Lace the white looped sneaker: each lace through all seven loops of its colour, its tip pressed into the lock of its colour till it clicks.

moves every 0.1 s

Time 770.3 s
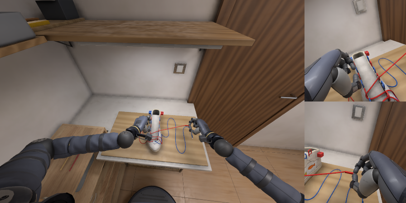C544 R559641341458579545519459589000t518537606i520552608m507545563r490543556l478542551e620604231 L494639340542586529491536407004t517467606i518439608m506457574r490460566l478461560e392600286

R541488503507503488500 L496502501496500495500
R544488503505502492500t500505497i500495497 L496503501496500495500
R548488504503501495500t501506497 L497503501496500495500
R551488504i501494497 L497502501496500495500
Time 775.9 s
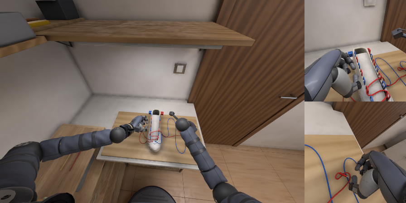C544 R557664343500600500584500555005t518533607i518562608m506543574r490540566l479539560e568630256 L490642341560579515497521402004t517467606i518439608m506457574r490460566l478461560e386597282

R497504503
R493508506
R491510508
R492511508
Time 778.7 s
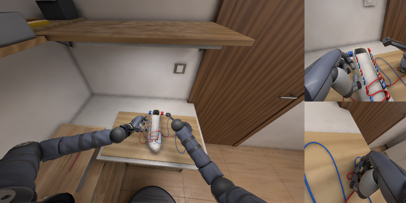C544 R553671347500600500584500555000t518537606i519553608m506544568r490540560l479540555e567629260 L490642341560579515497521402004t517467606i518439608m506457574r490460566l478461560e386597282

R500495500m500500497r500501497l500501498
R500492500
R502490500500498500500m500500497r500501498l500501498
R504488500500497500500
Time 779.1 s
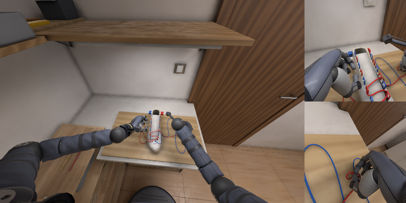C544 R553668347500600500583500556000t518537606i519553607m506544565r490541558l479541552e568629260 L490642341560579515497521402004t517467606i518439608m506457574r490460566l478461560e386597282

R508484499499494500500 L502501498500499503500
R512480499497489501500t500505498m500501498r499501499l500501499 L505502495501498506500
R517478499496486502500 L509502492502497510500
R520477499496484502500 L512504488503496513500
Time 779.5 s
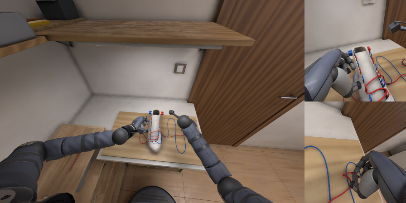C544 R558661347499600496574503567000t518537606i519553607m506545563r490542557l478542551e575628260 L492642339553583517498522402004t517467606i518439608m506457574r490460566l478461560e389599283

R521476499496483503500r500502499 L514504487503495516500
R521476499496483503500 L514505486503494517500
R521476499496483502500e531487501 L514505486503494517500e535516515
R522476499496482502500 L514506486503495517500
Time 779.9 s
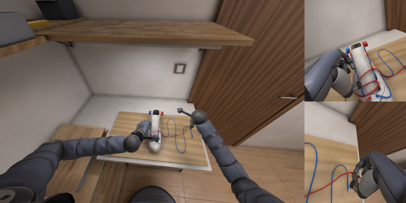C544 R567650346497599490555510583000t518537606i519553607m506545563r490543556l478542551e587623260 L496645334530592525500526403004t517467606i518439608m506457574r490460566l478461560e401606288

R523478499496482503500 L514506488503495517500
R524479499496483503500 L513507488503495516500
R525480498496483502500 L511508491502496513500
R525480498495483502500 L507510495501497508500
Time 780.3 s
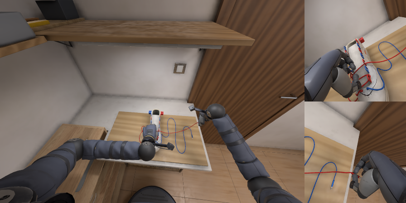C544 R577641345497599483531517593000t518537606i519553607m506545563r490543556l478542551e598617260 L501648329507595530500530405004t517467606i518439608m506457574r490460566l478461560e416612292

R524481499495483503500 L503512499501499504500
R523481499496483503500 L501512502501500502500
R520483499497486502500 L500510504
R517487499497489501500 L500508503e501499501
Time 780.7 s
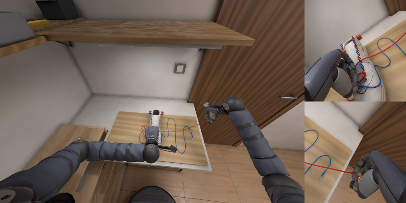C544 R587633344499597477508523597000t518537606i519553607m506545563r490543556l478542551e607610261 L502653330503595531500531405004t517467606i518439608m506457574r490460566l478461560e419613291

R511492499498493501500 L500506502
R505496499499497501500 L500504501
R501499500
hold
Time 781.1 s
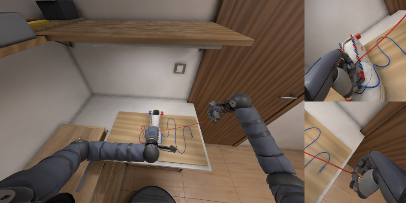C544 R590631344499597475501525597000t518537606i519553607m506545563r490543556l478542551e609608261 L502654330503595531500531405004t517467606i518439608m506457574r490460566l478461560e419613292

Lt501501501
hold
hold
hold
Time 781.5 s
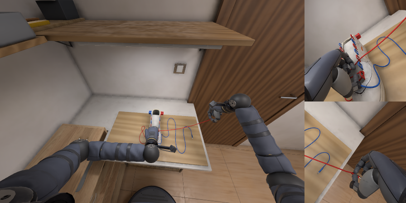C544 R590631344499597475501525597000t518537606i519553607m506545563r490543556l478542551e609608261 L502654330503595531500531405004t518467606i518439608m506457574r490460566l478461560e419613292

hold
hold
hold
hold
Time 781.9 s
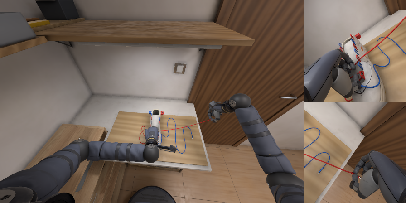C544 R590631344499597475501525597000t518537606i519553607m506545563r490543556l478542551e609608261 L502654330503595531500531405004t518467606i518439608m506457574r490460566l478461560e419613292

hold
hold
hold
R499500500 L500502501
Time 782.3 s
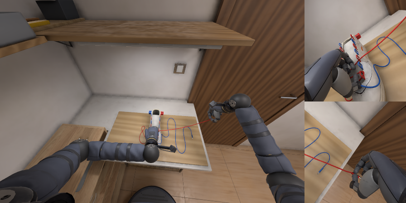C544 R590631344499597475501525597000t518537606i519553607m506545563r490543556l478542551e609608261 L502654330503595531500531405005t518467606i518439608m506457574r490460566l478461560e419613292

R497501500500499500500 L500503501
R495502499 L500503500
R494502499 L500504500
R495501500 Lt500501500
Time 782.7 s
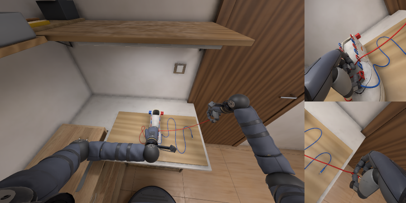C544 R588632344499597475500525597000t518537606i519553607m506545563r490543556l478542551e608608261 L502655331503595531500531405005t518467606i518439608m506457574r490460566l478461560e419613292

R497501501 L500504500
hold
Lt500501501
R500500500 L499504500
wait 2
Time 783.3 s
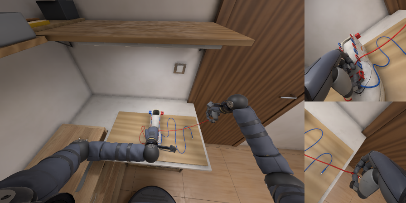C544 R587632344499597475500525597000t518537606i519553607m506545563r490543556l478542551e608608261 L502655330503595530500530405004t517467606i518439608m506457574r490460566l478461560e419613292

hold
hold
hold
L500503500t500502501
L500502500
hold
Lt501502501
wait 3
L500503499502500500500t501496500i501505500
L500504499503499500500t500496500
L500504499503499500500t500496500i500505500
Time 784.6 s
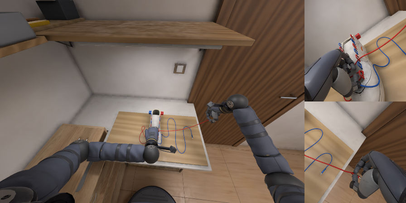C544 R587632344499597475500525597000t518537606i519553607m506545563r490543556l478542551e608608261 L502655330503595532500532405001t517466607i519442608m506457574r490460566l478461560e419614291

L500504501503499501500t500497500i500506500
hold
L500504502501500500500t501502500i501506499
Li501505498
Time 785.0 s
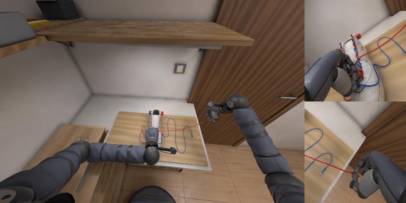C544 R587632344499597475500525597000t518537606i519553607m506545563r490543556l478542551e608608261 L502655330503594534500534406000t516464606i519448608m506457574r490460566l478461560e419614291

Li501505498
Lt502498500i500502499m500500499r500500499
Lt502495498i501503498m500500497r500500497l501499498
Lt502493498i501504498
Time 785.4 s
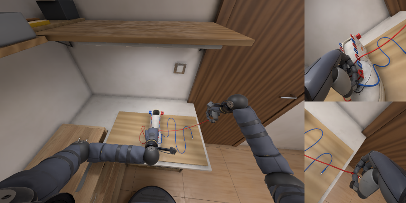C544 R587632344499597475500525597000t518537606i519553607m506545563r490543556l478542551e608608262 L502655330503594534500534406000t516464606i520451607m506457572r490460564l479461559e419614291

Li501504497m500500497r500500497l501499497
Li500505497m500500497r500500497l501500497
Lt502493498m500500497
Lm500500497r500500497l500500498
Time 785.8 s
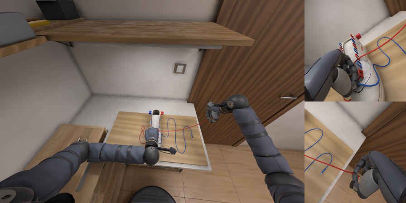C544 R587632344499597475500525597000t518537606i519553607m506545563r490543556l478542551e608608261 L502655330503594535500535406000t516463606i520451607m506457569r490460561l479460555e419614291

Lt502493497m500500497r500500497l500500498
Lm500500497l500500498
L500500501m500500497r500499497l500499498
L500499501m500500497l500499498
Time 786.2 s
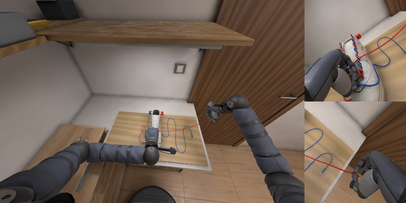C544 R587632344499597475500525597000t518537606i519553607m506545563r490543556l478542551e608608261 L502655330503594535500535406000t516463606i520451608m506456565r490459558l479460553e419614291

L499497501m500499498
L499494501m500499498r499499499l500499499
L499494500499500500500l500499499
L499496499m500499499r500499499
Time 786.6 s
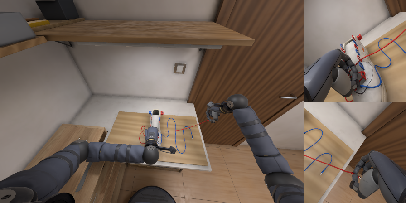C544 R587632344499597475500525597000t518537606i519553607m506545563r490543556l478542551e608608261 L501653330503594534500534406000t516463606i520451608m506455563r490458557l478459551e418614291

L499498500r500498499
Rt499505497
hold
hold
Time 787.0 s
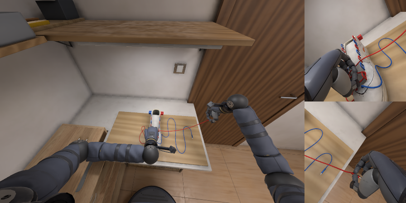C544 R587632344499597475500525597000t517537606i519553608m506545563r490543556l478542551e608608261 L501653330503594534500534406000t516463606i520451608m506455563r490457556l478458551e418614291

L498498499
L497496500
L495493500499500500500
L493491500
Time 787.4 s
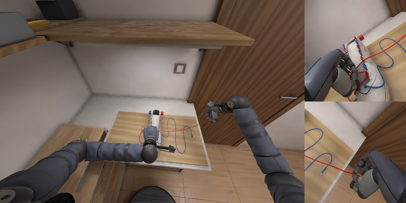C544 R587632344499597475500525597000t517537606i519553608m506545563r490543556l478542551e608608261 L500651330503594533500533406000t516463606i520451608m506455563r490457556l478458551e417613291

L491491501499500500500
L489492501
L487494501498499500500e488493502
L486496501
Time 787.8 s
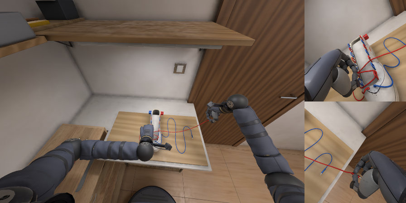C544 R587632344499597475500525597000t517537606i519553608m506545563r490543556l478542551e608608261 L495648331503595531501531405000t516463606i520451608m506455563r490457556l478458551e413611291

L486499501498500501500
L486501501
L486503501498500500500
L486504501498500500500
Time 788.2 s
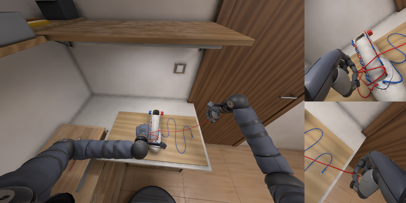C544 R587632344499597475500525597000t517537606i519553608m506545563r490543556l478542551e608608261 L489649331502596529500529404000t516463606i520451608m506455563r490457556l478458551e407608290

L489503501
L493502501499500500500
hold
hold
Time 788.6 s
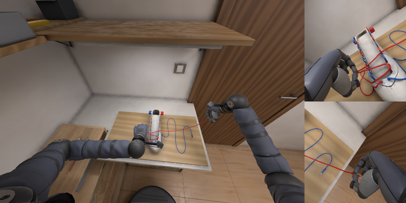C544 R587632344499597475500525597000t517537606i519553608m506545563r490543556l478542551e608608261 L486649331502596528500528404000t516463606i520451608m506455563r490457556l478458551e404607289

hold
Lt502494498i501504497m500500501r500500501
Lt502498499i500497499m500502503r500501502l501502502
Lt502503500i499490500m500501506r500501505l500501504
Lt501505500i498489500m500500508r500502505l500502505
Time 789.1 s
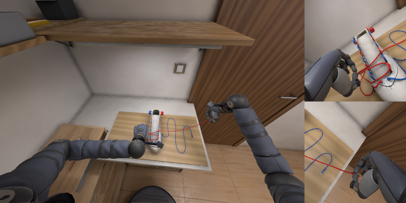C544 R587632344499597475500525597000t517537606i519553608m506545563r490543556l478542551e608608261 L486649331502596528500528404000t517463606i519445607m506456567r490458559l478460554e404607289

Li498490501m500499507r500501504l500501504
Lt500503500i499496500m500500506l500500502
Li500499500r500500502l501500502
Lr500500502
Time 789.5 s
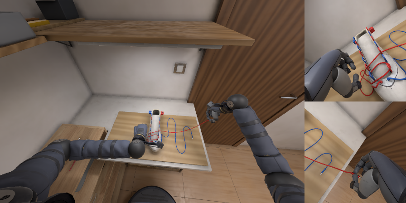C544 R587632344499597475500525597000t517537606i519553608m506545563r490543556l478542551e608608261 L486649331502596528500528404005t517467606i518439608m507456574r490459563l478460557e404607289

Lr500500502
Lr500500502l500500502
L499499500
L499498499
R503499500 L497496499500500499500r500501501
